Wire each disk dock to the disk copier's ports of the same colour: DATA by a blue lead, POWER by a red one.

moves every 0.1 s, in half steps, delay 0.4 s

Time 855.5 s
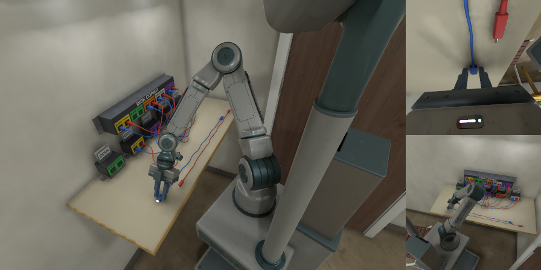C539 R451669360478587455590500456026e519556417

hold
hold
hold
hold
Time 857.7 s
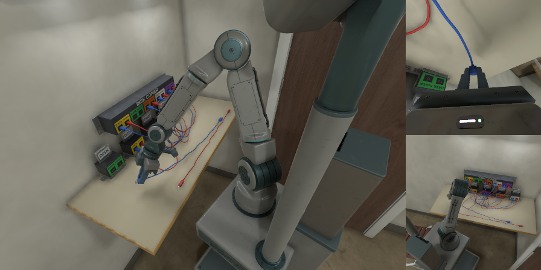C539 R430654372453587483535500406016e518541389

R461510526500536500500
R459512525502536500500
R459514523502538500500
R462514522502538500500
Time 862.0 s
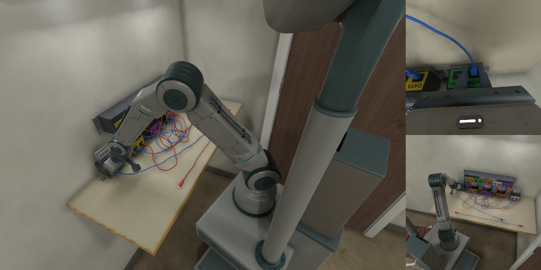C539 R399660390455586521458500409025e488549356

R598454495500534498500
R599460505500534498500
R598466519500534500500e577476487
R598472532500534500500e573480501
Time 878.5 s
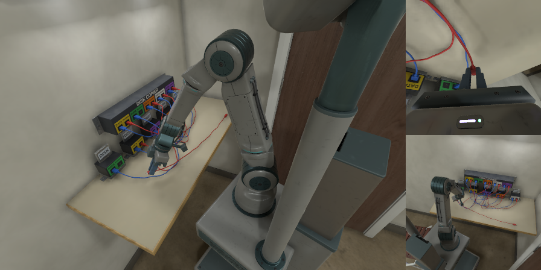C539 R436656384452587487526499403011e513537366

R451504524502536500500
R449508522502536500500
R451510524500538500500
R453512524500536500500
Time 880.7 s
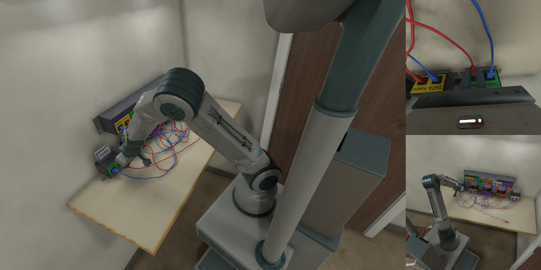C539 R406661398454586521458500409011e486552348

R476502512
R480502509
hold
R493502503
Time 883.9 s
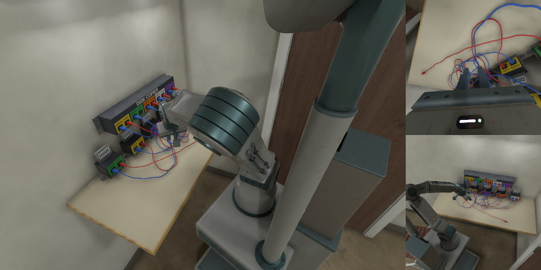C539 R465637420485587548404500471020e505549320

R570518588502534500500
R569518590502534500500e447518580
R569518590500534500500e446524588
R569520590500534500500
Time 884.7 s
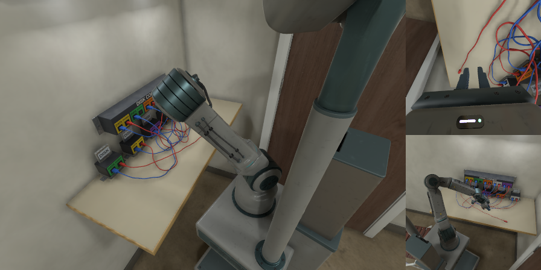C539 R495646459511587549402500522020e483553354

R556538575502528500500
R542546558502522500500e480552578
R528538535500514500500
R512520514
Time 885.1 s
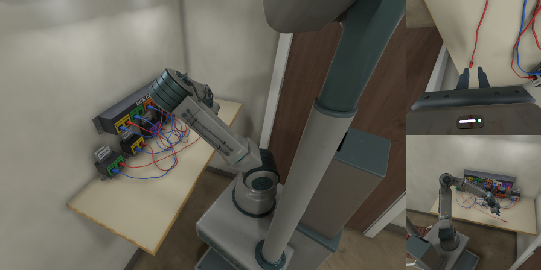C539 R510652479523587544411500547020e475563377

R502504502
hold
hold
R500500500
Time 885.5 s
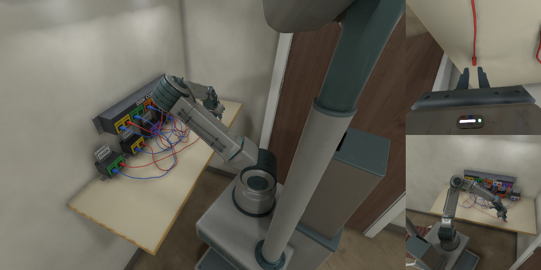C539 R516660488528587541417500556020e473571389

hold
hold
R503522507500508498500
R504542511502514498500
R504542511500510500500
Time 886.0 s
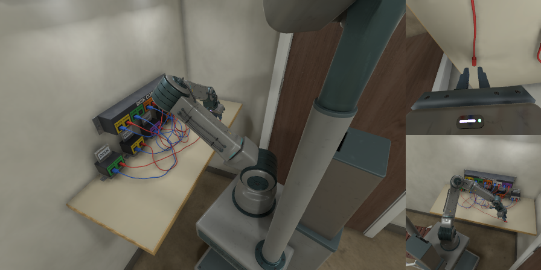C539 R516660487528587541417500556020e473571389

R503526507
R502516502
R500512500
R500508498
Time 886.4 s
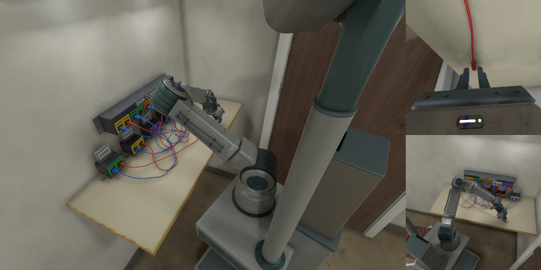C539 R516666489531586539421500561020e470577393

R500504500500500500480
hold
hold
hold
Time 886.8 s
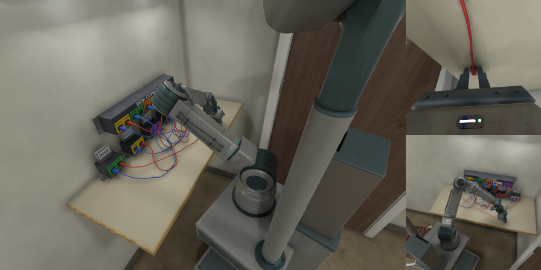C539 R517669490531586540421500561020e470578394

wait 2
R500492498
R497478495500496500500
R488456490500484500500
R477438482500474500500
R466436472500468500500e532432443
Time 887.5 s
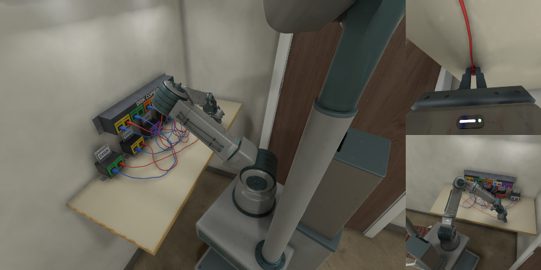C539 R516669490531586540421500561011e470577394

R456440464500462500500e537434438
R450446459500460500500
R447452456500462500500
R443458455500462500500
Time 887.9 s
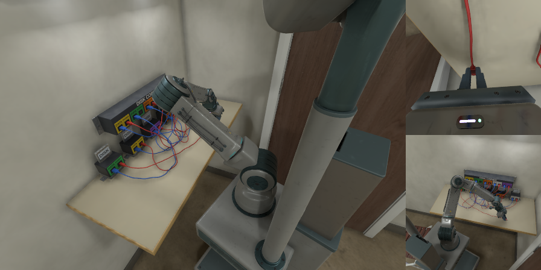C539 R513658487525586544413500550011e475566385

R439462455498462500500
R439464455498462500500
R437466454500462500500
R435468452500462500500
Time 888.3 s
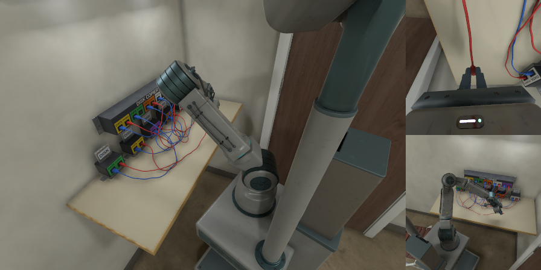C539 R502647477511586549403500522011e486552371

R436470450500462500500
R438470450500460500500
R437468452500460500500e551476475
R435468452500462500500e546482480
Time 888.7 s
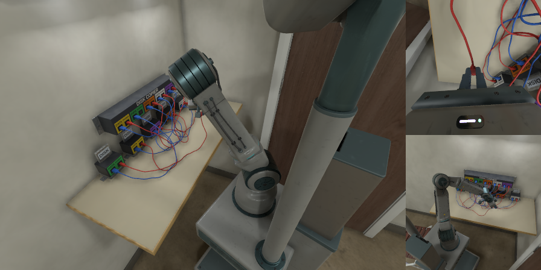C539 R488639467497586550400500493011e497544361

R433470452498462500500e547484486
R435470454498462502500e545486496
R432470458500462502500
R428474461500462500500
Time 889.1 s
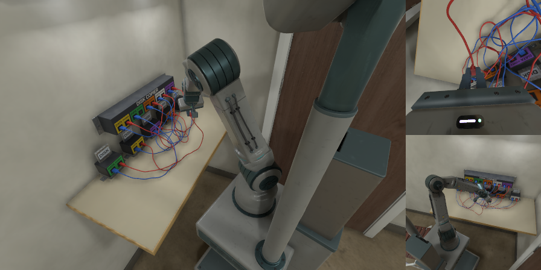C539 R474632456482586547407501464011e509538354

R425478466500460500500
R423482476500460500500
R419486486500462502500
R418494496498462500500
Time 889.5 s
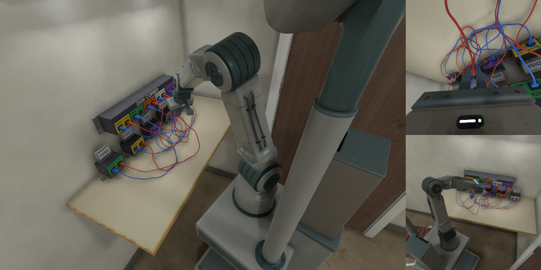C539 R460626446469587540421500439011e517536354

R422500506498464500500
R434502515500474502500
R448502517500484502500
R470500511e468514509
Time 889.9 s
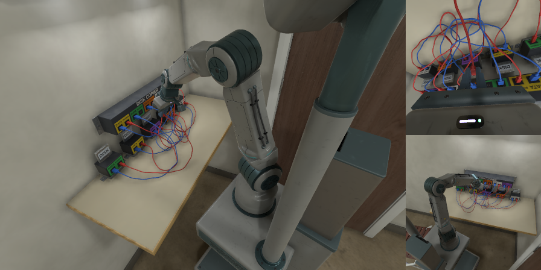C539 R442622441459587529442500418011e512537360

R489500506500498500500e484506499
R498498502
hold
R500500500
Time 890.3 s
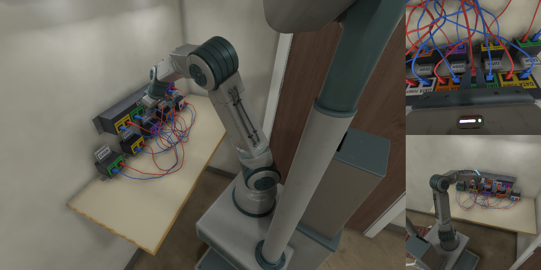C539 R429622444455587521458500409011e502541364

hold
hold
hold
R491500506
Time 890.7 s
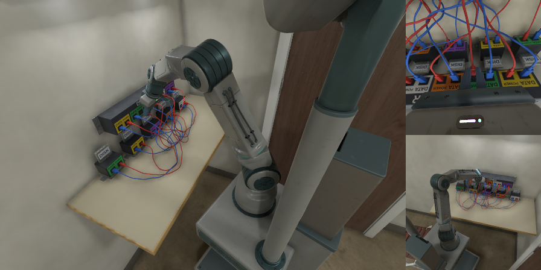C539 R428622444455587521458500409011e502542364

R480500511
R476502512
R476500510
R476500512
R476502512
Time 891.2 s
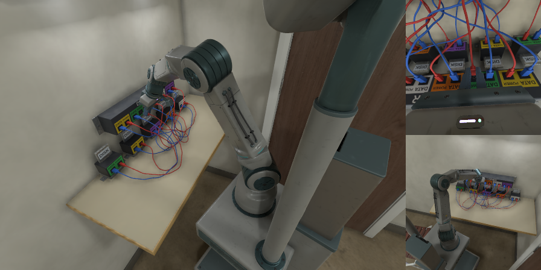C539 R427622445455587521458500409011e499543365

R484502509502500502500
hold
R491502505
R500502500
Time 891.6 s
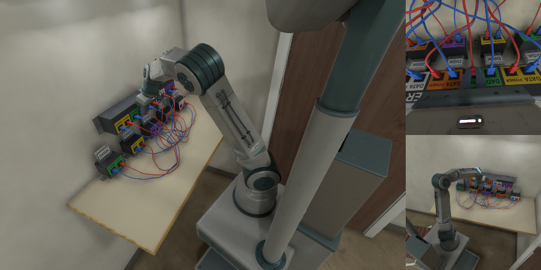C539 R423622446456587520458500409011e496545366

hold
R500502500
R500502500
hold
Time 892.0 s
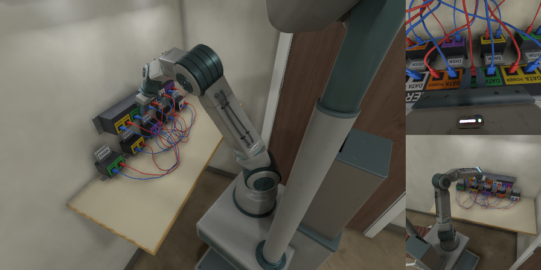C539 R423622446455587521458500409011e497544366

R500502500500500500510
R500502500500500500509
hold
hold
R502498500
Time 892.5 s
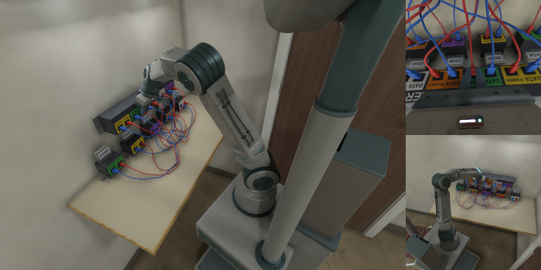C539 R423622446454586522458500409012e498544366

R507492497
R516484493500500500515
R535474486
R556468480500500500526
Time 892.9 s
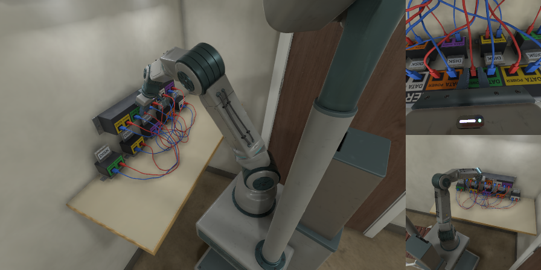C539 R423622446454586522458500409020e498544366

R574466473e580468482
R583468470500500498524
R585470468
R586472471498500500521
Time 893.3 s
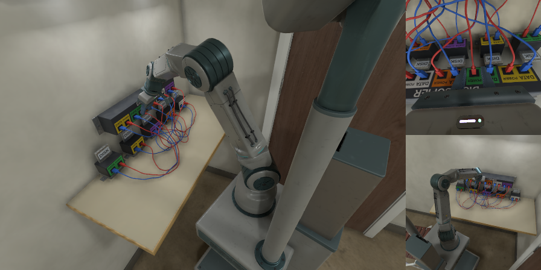C539 R431617444454586522458500409058e507539363

R583476470
R576478473500500500508
R556480482
R535486488
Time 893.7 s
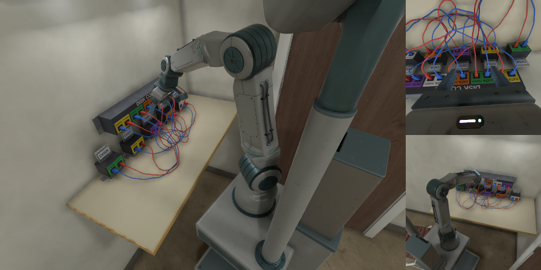C539 R449611437454586521458500409103e534533364

R513494494
hold
R500500500
hold
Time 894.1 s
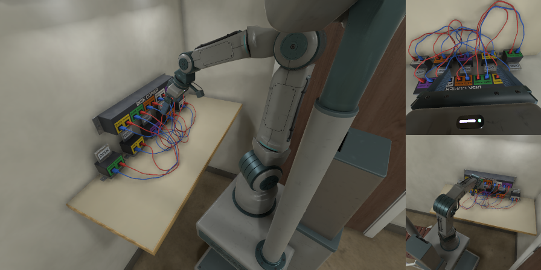C539 R462607433454586522458500409110e558534370

hold
hold
hold
hold
